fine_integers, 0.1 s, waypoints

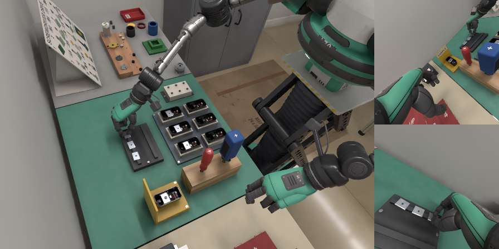R 663 -176 826, 1 15 -99, 100 -7 0, 0, tips 15 40 125, 16 59 126, 6 44 68, -10 40 60, -21 40 54. L 439 247 998, -1 -3 -100, -97 26 0, 54, tips 15 -12 124, 23 -81 125, 6 -81 126, -10 -40 66, -21 -40 59. Base. Camera 775 337 1584, -35 -49 -80, -89 45 11
66280,-17594,82645,-22263,-20674,-1695,0,1540,3958,12455,1626,5860,12574,620,4392,6846,-1002,3998,6015,-2133,3973,5443,43877,24734,99843,18939,-24763,229,5379,1507,-1223,12434,2349,-8093,12512,612,-8110,12553,-982,-3991,6609,-2097,-3952,5948,0,0,0

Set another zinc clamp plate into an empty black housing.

65710,-17657,83828,-22131,-20717,-1749,43,1538,4755,12155,1679,5006,12274,622,4400,6449,-1002,4106,5744,-2134,4072,5218,43907,24658,99832,18938,-24762,224,5388,1513,-1166,12433,2348,-8111,12514,610,-8114,12549,-984,-3992,6606,-2073,-3953,5963,-18,7,-2
